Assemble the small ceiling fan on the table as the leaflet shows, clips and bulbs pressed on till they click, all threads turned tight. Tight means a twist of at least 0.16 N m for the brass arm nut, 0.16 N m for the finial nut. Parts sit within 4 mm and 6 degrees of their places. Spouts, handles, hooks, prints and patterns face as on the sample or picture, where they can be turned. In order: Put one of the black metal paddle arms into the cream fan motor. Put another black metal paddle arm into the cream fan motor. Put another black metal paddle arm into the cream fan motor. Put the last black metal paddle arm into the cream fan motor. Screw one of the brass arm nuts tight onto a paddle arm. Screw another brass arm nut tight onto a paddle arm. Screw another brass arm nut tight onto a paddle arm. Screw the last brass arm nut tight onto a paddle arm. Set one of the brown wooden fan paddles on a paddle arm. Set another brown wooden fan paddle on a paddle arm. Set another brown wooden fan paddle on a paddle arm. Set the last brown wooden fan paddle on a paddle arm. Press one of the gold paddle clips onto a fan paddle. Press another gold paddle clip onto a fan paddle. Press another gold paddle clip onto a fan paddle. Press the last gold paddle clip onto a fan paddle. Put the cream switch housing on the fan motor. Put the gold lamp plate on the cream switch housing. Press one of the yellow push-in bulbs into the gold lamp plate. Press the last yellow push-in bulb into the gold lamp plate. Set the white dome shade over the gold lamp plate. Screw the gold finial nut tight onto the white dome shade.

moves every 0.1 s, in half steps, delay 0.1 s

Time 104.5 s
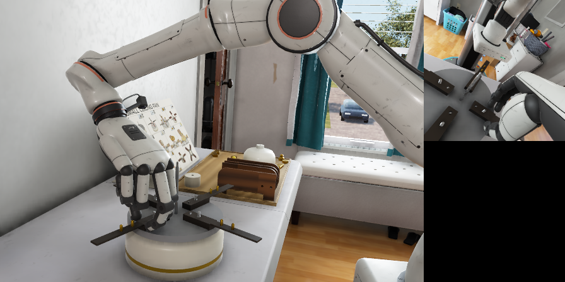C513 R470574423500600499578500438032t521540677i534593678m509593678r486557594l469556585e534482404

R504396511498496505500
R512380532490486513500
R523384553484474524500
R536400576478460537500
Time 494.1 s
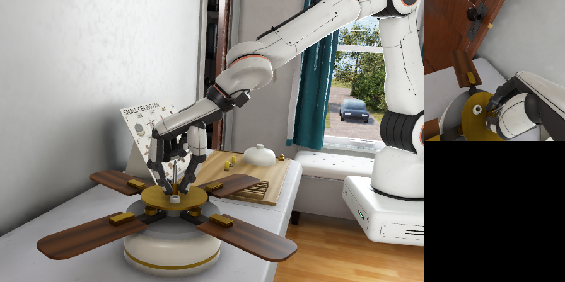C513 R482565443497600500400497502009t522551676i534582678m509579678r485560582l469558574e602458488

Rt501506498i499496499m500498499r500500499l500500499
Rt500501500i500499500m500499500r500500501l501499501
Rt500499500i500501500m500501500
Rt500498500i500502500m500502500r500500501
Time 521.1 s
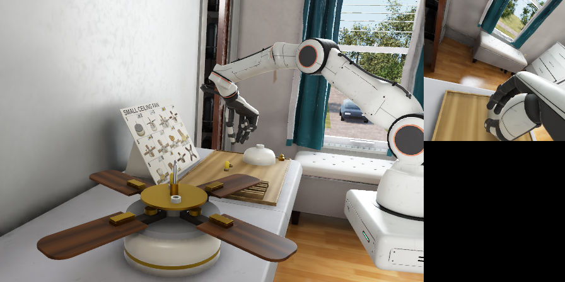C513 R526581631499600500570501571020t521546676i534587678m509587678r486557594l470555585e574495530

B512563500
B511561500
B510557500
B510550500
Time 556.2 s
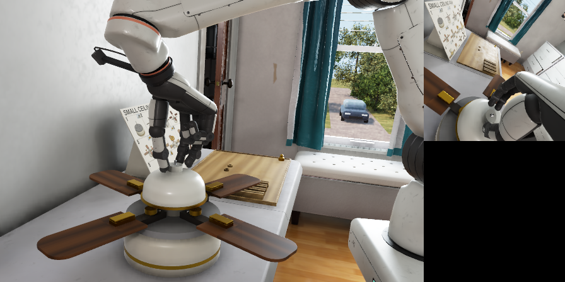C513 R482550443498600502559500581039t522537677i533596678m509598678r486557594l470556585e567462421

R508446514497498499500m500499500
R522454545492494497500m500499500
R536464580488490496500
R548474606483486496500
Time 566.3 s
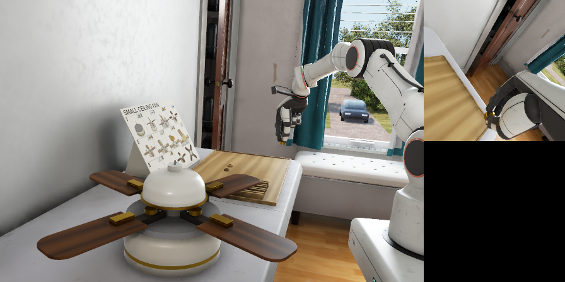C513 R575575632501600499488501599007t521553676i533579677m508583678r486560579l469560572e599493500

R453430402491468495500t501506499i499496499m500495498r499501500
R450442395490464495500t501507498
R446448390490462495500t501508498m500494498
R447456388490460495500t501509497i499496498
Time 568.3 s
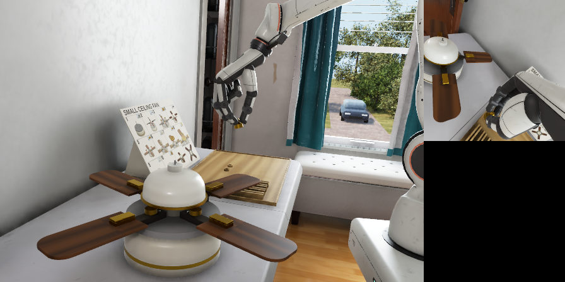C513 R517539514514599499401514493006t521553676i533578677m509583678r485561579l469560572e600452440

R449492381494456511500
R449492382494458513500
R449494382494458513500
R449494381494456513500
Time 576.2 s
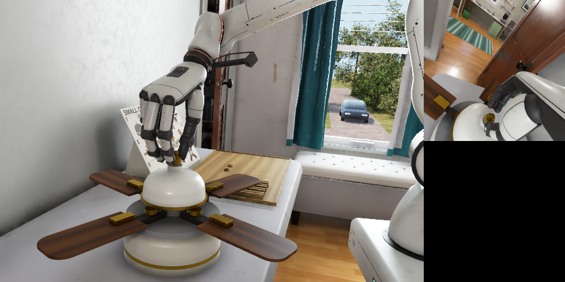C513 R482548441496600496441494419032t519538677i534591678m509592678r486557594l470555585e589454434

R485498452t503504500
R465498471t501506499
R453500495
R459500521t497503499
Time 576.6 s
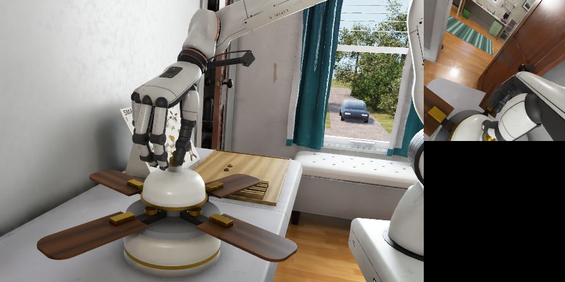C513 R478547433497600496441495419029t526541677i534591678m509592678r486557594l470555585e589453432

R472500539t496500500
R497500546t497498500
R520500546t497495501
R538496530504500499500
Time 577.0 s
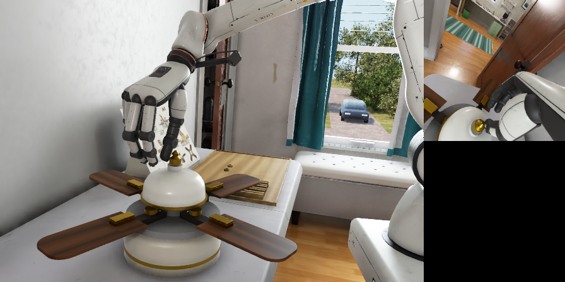C513 R474548440497600495441495419025t520545676i534591678m509592678r486557594l470555585e582456436

R549496511509500494500t501496501
R537498501t501497501
R516498498504500499500t501499500
Rt501500500
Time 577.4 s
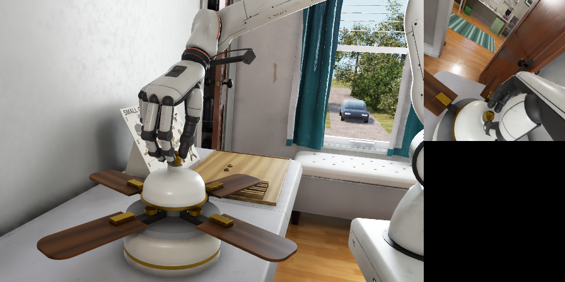C513 R482547443499600499441499419030t521540677i534591678m509592678r486557594l470555585e588454434

R500500500
hold
hold
hold
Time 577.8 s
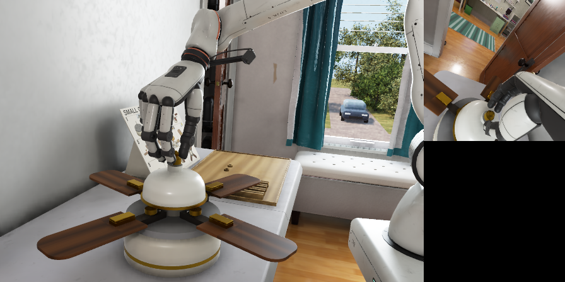C513 R482548443499600500441499419029t521541677i534591678m509592678r486557594l470555585e588454434

R503498501
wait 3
R501500497496500501500
R502500493493500505500
R509500479493498505500
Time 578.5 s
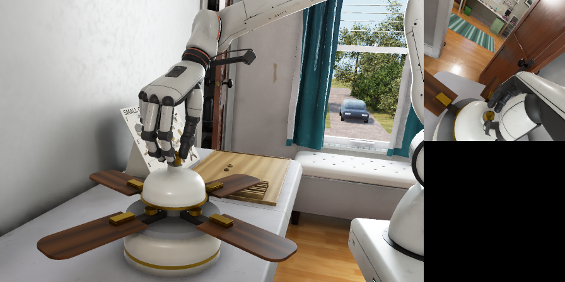C513 R482548443499600498441497419029t521541677i534591678m509592678r486557594l470555585e588454434

R515500462
R503500454500500500500
R481498456t500504499
R463498476t499505499
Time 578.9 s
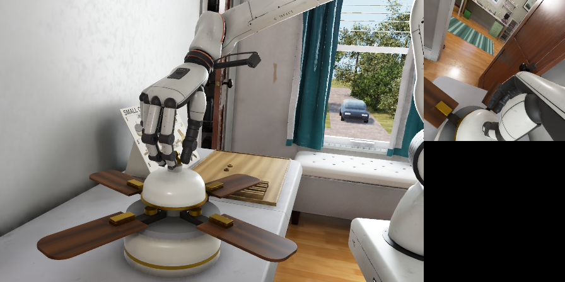C513 R482548435497600496442495419032t523538677i534591678m509592678r486557594l470555585e590453433

R452500499t498505499
R461500526t495502499
R476498544t496500500
R502498549t498498500
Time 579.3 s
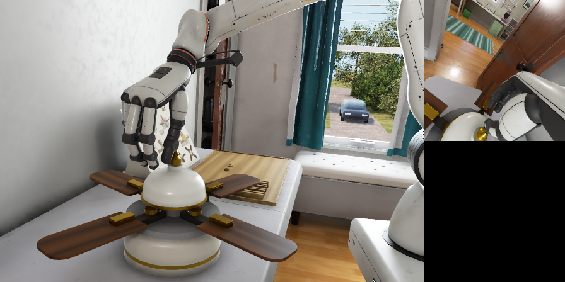C513 R474548436498600496442496419024t521546675i534591678m509592678r486557594l470555585e584455434

R523500542t499497501
R539498523t501497501
R548498501t502497501
R541498478
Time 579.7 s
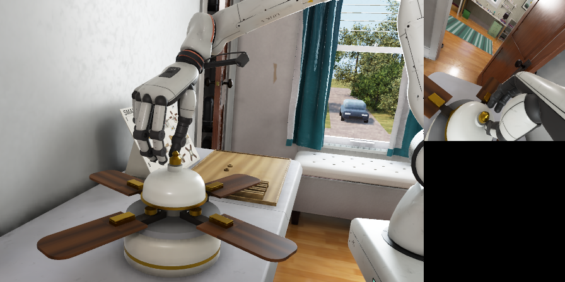C513 R479548443497600496442495419029t519541677i534591678m509592678r486557594l470555585e585455436

R528500461t503500500
R501500454
R481498456t502503499
R463498476t500504499
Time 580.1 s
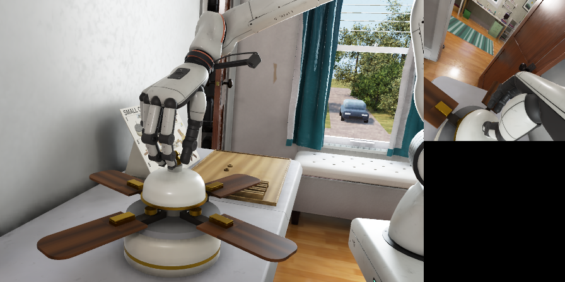C513 R482548435497600496441495419032t523538677i534591678m509592678r486557594l470555585e590453432

R454498499t498504499
R460500524t495502500
R476500544
R502500549t496497501
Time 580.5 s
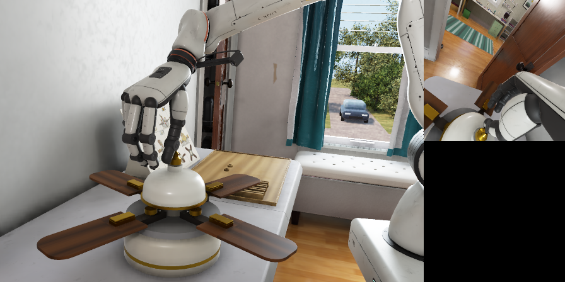C513 R474548436498600496442496419024t522546676i534591678m509592678r486557594l470555585e584455434

R524500544t498495501
R540498525
R546498501t502496500
R541498478t502499500
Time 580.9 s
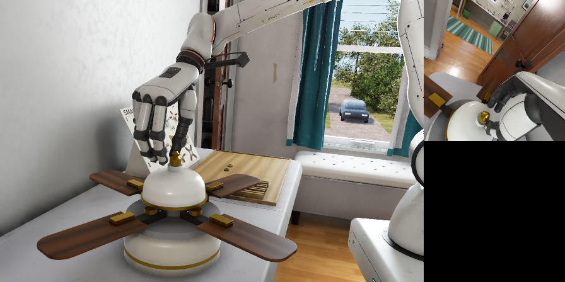C513 R479548443497600496442495419029t519541677i534591678m509592678r486557594l470555585e585455436

R528498461
R503498454t503502500
R479498457t502503500
R460500475
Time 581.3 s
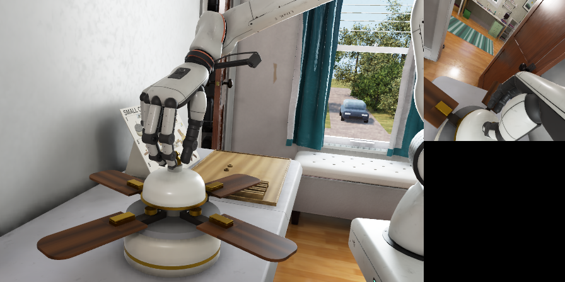C513 R482548435497600496441495419032t523538677i534591678m509592678r486557594l470555585e591453432

R452500499t498504499
R461500526
R476500544t495500500
R502500549t497497501
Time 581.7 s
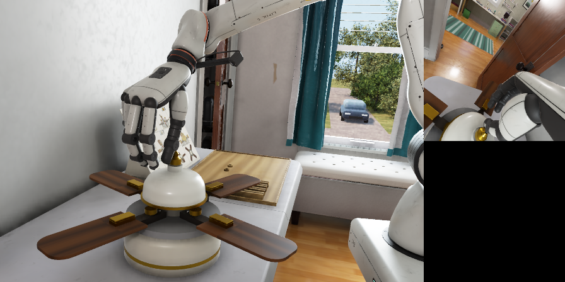C513 R474548436498600496442496419024t523546675i534591678m509592678r486557594l470555585e583455434

R523500542t498495501
R540498525
R548498502t501496501
R541498478
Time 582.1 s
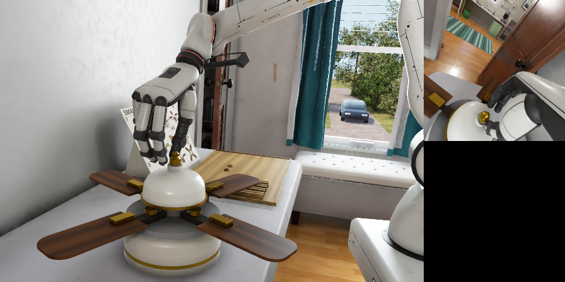C513 R479548443497600496442495419029t519541676i534591678m509592678r486557594l470555585e585455436

R525498460t502499500
R501498454t503502500
R481498456
R461500477t500506499
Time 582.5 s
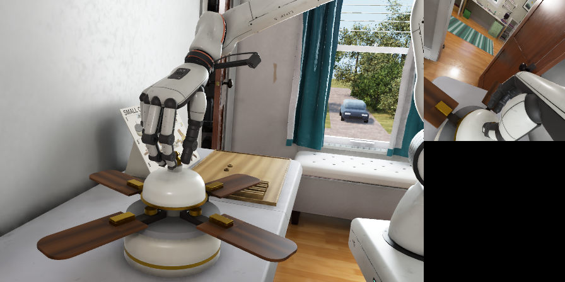C513 R482548435497600496441495419034t523536678i534591678m509592678r486557594l470555585e591453432

R452500498t498506499
R458500525
R476498544t496500499
R502498549t498498500
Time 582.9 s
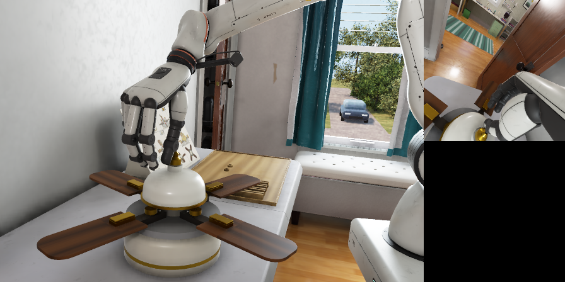C513 R473548436498600496442496419025t522545676i534591678m509592678r486557594l470555585e583455434

R524498544t498496500
R543496526506500498500t500497501
R549496509509500494500t501496501
R532496500507500495500
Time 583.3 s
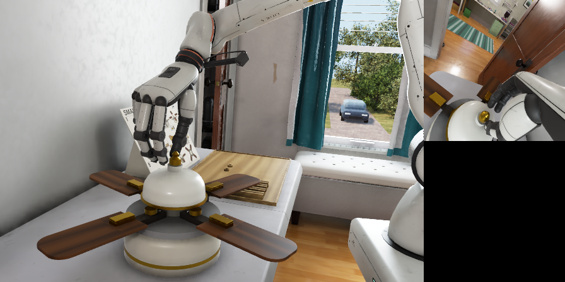C513 R479548443499600498442497419028t520542676i534591678m509592678r486557594l470555585e585455436

R513498499t501500500
hold
hold
R499500498496500501500
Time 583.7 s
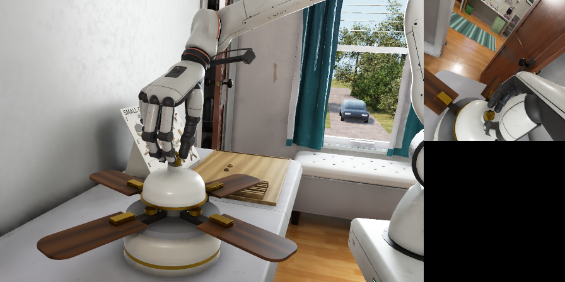C513 R482548443500600500442500419029t521541677i534591678m509592678r486557594l470555585e588454434

R499500492491500506500
R508500477
R518500463
R503500454
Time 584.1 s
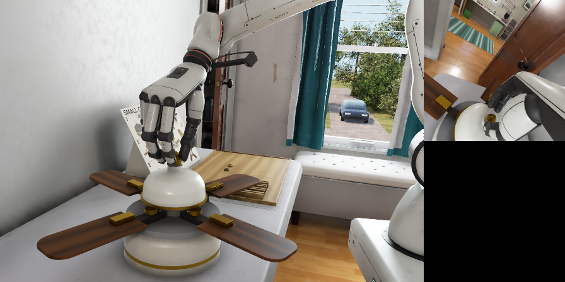C513 R483548440498600496442496419031t521539677i534591678m509592678r486557594l470555585e588454434

R482498455t501504499
R462500474
R452500499t499505499
R458500525t496502500
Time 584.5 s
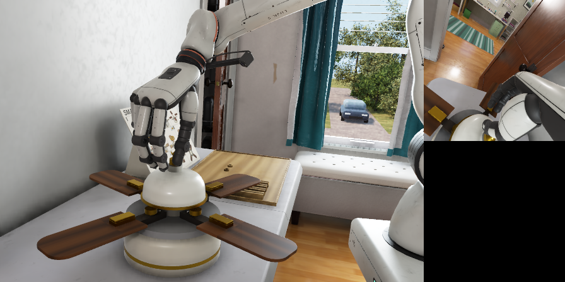C513 R478548433498600497441496419028t525543676i534591678m509592678r486557594l470555585e588454432

R478498541
R502498549t498498500
R525498542t499497500
R542498524t501496501
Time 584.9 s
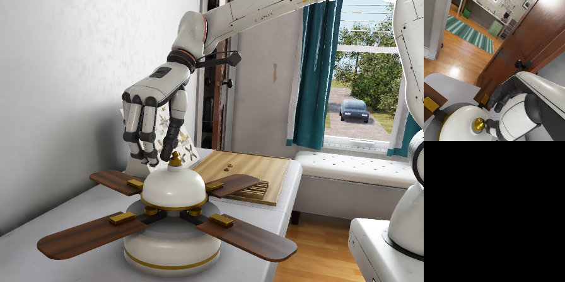C513 R474548441498600496442496419025t520545676i534591678m509592678r486557594l470555585e582456436

R546498501t502497501
R541500478t503498501
R526500462
R503500454
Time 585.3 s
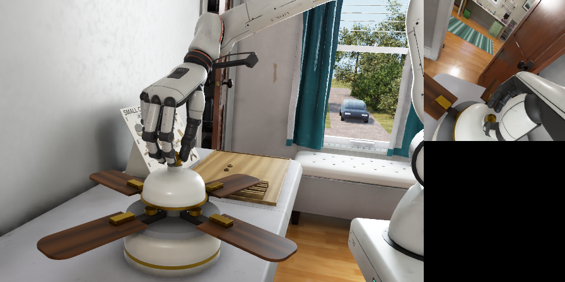C513 R483548440497600496442495419031t521539677i534591678m509592678r486557594l470555585e589454434

R481498456t501503499
R462500474
R452500499t498504499
R460500524
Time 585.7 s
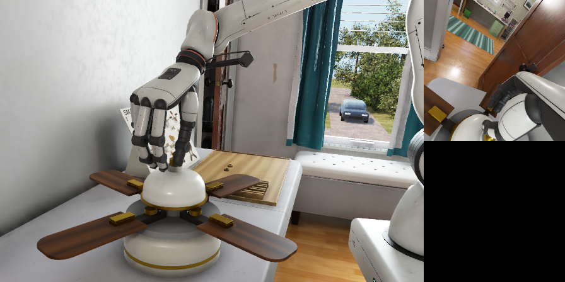C513 R478548433498600497441496419029t526541676i534591678m509592678r486557594l470555585e588454432

R476498544t495500500
R502498549t497498501
R524500544t497495501
R540498525t499496501
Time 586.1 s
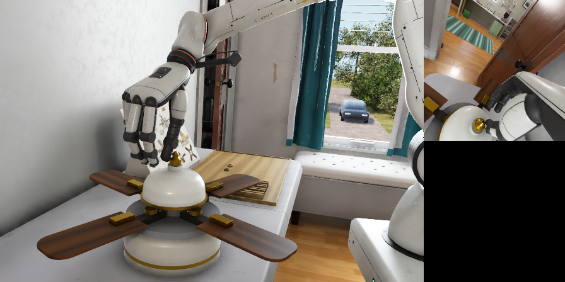C513 R474548441498600496442496419026t520544676i534591678m509592678r486557594l470555585e582456436

R548498502t501496501
R541498478t502498500
R526500462t503500500
R503500454t503502500
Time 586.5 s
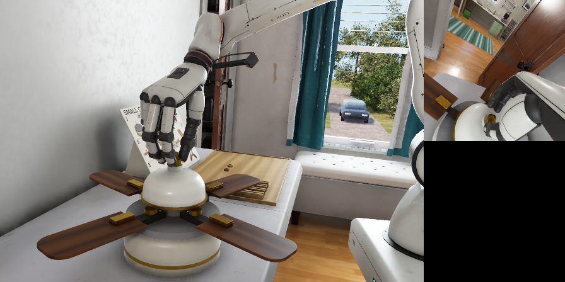C513 R483548440497600496441495419032t519538677i534591678m509592678r486557594l470555585e589454434

R481498456t502504500
R460498475
R452500498t499504499
R460500524t496502499
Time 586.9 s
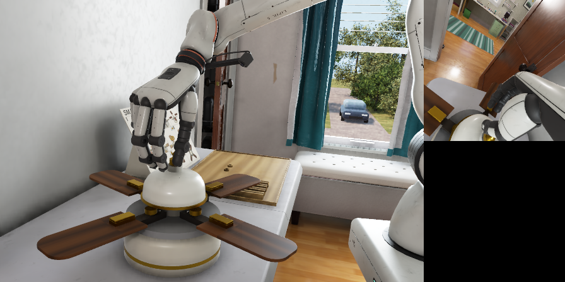C513 R478548433498600497441496419028t526542677i534591678m509592678r486557594l470555585e588454432

R478500543t496500499
R504498548
R525498542t498495501
R540498525
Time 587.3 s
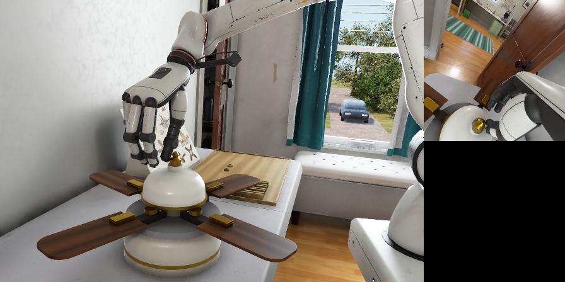C513 R474548441498600496442496419025t520545675i534591678m509592678r486557594l470555585e582456436

R546500503t501495501
R541500478t502497501
R528500461t503499500
R503498454t503501500
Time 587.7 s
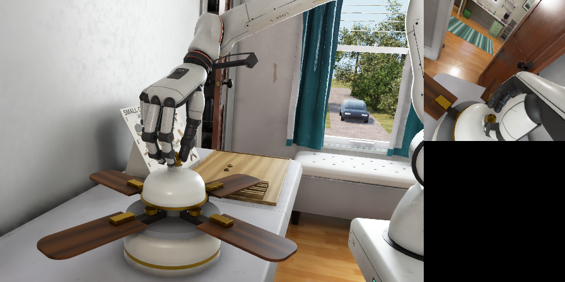C513 R483548440497600496442495419032t520538677i534591678m509592678r486557594l470555585e589454434

R481498456t502504500
R463500476t501504500
R454500499t499505499
R460500524t496503499
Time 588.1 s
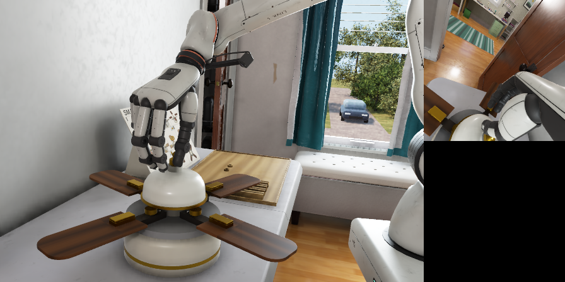C513 R478548433498600497441496419029t527541677i534591678m509592678r486557594l470555585e588454432

R475498544t495500500
R502498549
R526498544t497495501
R543496526506500498500
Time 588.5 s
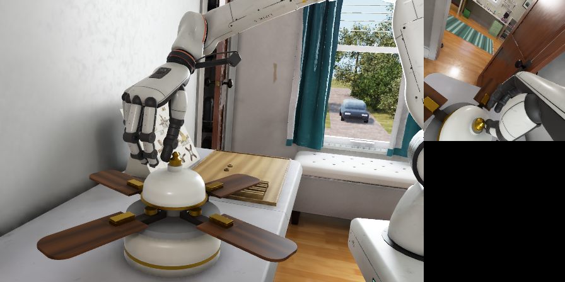C513 R474548441498600496442496419025t520545676i534591678m509592678r486557594l470555585e582456436

R549494511509500494500t501495501
R534494499507500495500t502498500
Rt502500500
hold
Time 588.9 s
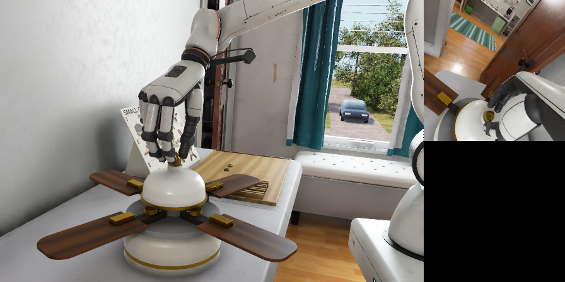C513 R482548443500600500441500419030t521540677i534591678m509592678r486557594l470555585e588454434

hold
R499502498495500504500
R500504494491500506500
R509502479
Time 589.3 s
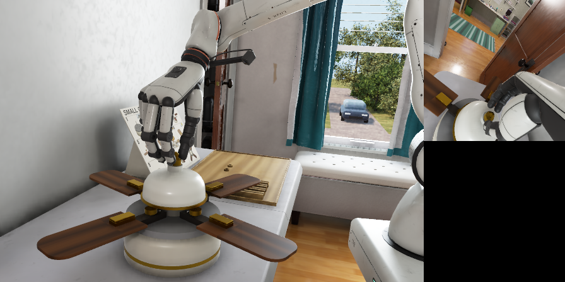C513 R481548443498600498442498419029t521541677i534591678m509592678r486557594l470555585e588454434

R515500462
R503498454
R482498455t501504499
R463498476t499505499
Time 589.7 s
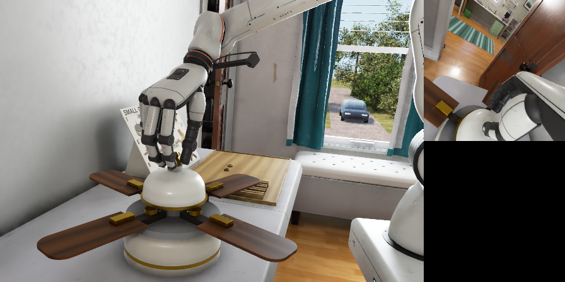C513 R482548435498600497442496419032t523538677i534591678m509592678r486557594l470555585e590453433

R454500499499500503500t498505499
R460500524
R478500541t497500500
R503500546t498498500
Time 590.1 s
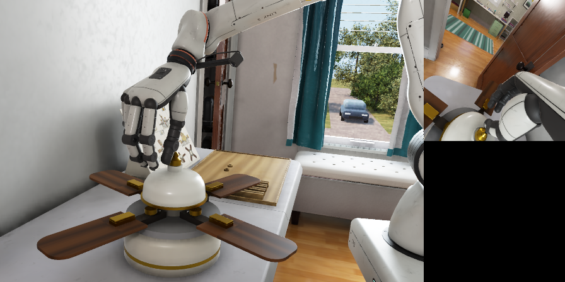C513 R474548436498600496442496419024t522546676i534591678m509592678r486557594l470555585e584455434

R525498542
R539496523t501496501
R546500503t502496501
R539500478t503497501
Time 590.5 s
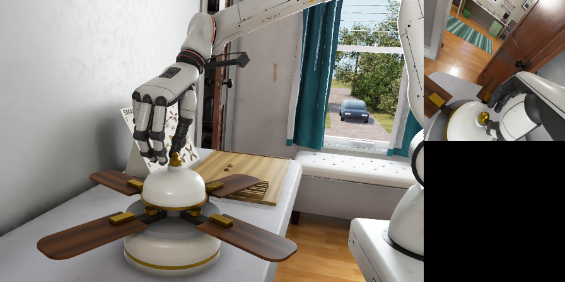C513 R479548443497600496442495419028t519542676i534591678m509592678r486557594l470555585e585455436

R525500460
R503498454t502501500
R482498455
R462500474t500505499
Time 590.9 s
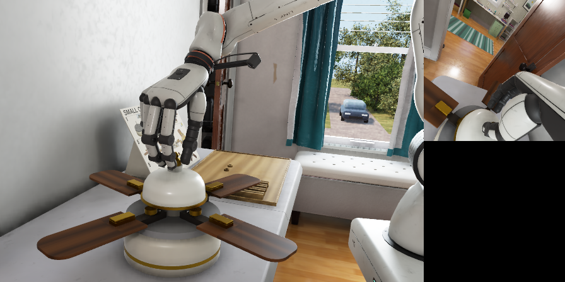C513 R482548435497600497441496419033t523537677i534591678m509592678r486557594l470555585e591453432

R454500497t499505499
R460500524t496504499
R475498544t494502500
R502500549
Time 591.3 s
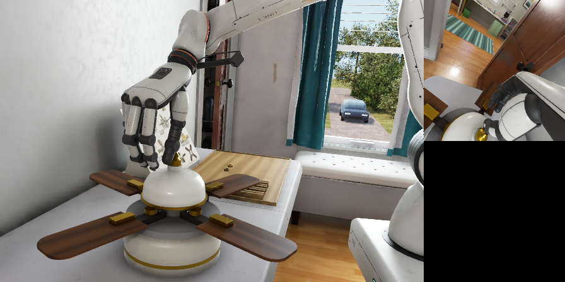C513 R474548436498600496441496419024t524546676i534591678m509592678r486557594l470555585e584455434

R523500542t497496501
R539498523t500496500
R546498503t501495501
R539500478t503497500
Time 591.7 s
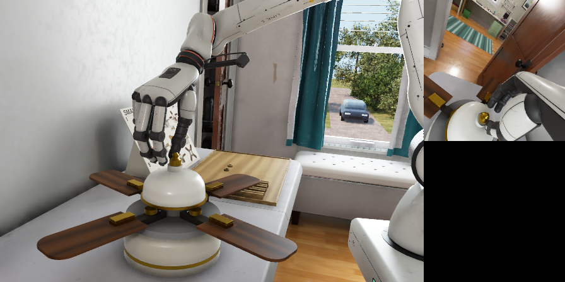C513 R479548443497600496442495419028t518542676i534591678m509592678r486557594l470555585e585455436

R526500462t503499500
R503498454t503502500
R481498456t502503500
R462500474t500504500
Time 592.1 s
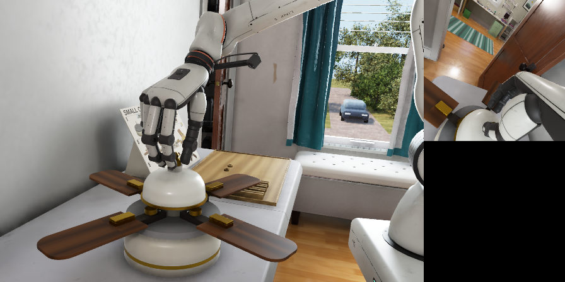C513 R482548435497600497441495419032t523538677i534591678m509592678r486557594l470555585e591453432

R455500501t498504499
R461498526
R476498542t496500500
R501500547
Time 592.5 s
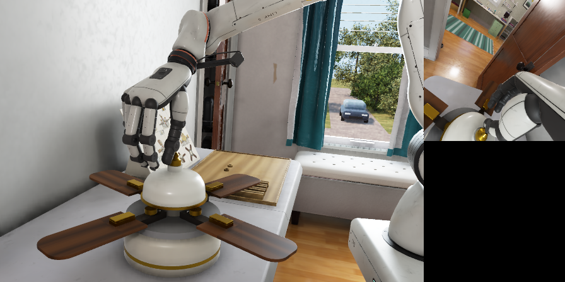C513 R474548436498600496441496419024t523546675i534591678m509592678r486557594l470555585e584455434

R523500542500500500500t498495501
R543494526506500498500t500496501
R549492511509500494500t502495501
R532494500507500495500
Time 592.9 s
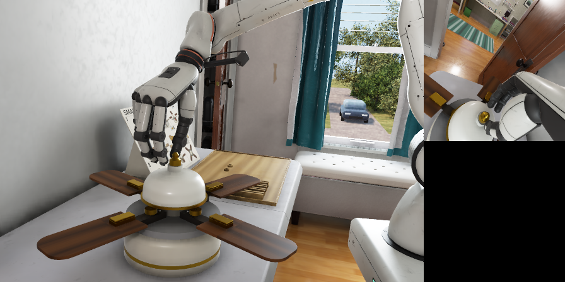C513 R479548443499600498442498419029t520541677i534591678m509592678r486557594l470555585e585455436

Rt501500500
hold
hold
R503498501t500504500i500499500m500498500
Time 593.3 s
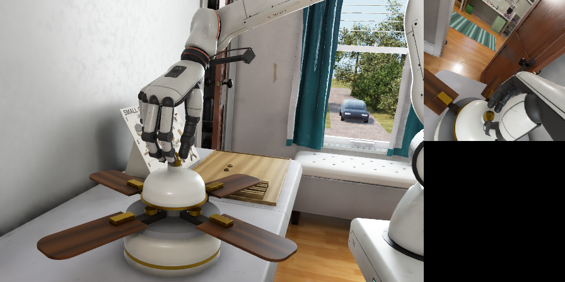C513 R482548443500600501442501419030t521541677i534591678m509592678r486557594l470555585e588454434

Rt500506500i500497500m500495500
hold
Rt500505500i500496500m500495500
Rt500505500i500496500m500495500
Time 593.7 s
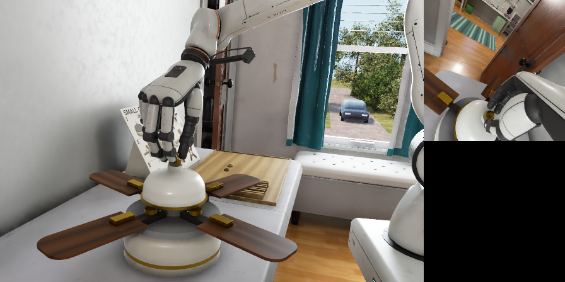C513 R482548443500600501442501419020t521546677i534588678m509587678r486557594l470555585e588454434

Rt500505500m500495500
Rt500505500i500496500m500495500
Rt500500499i500496500m500496500
Rm501500500
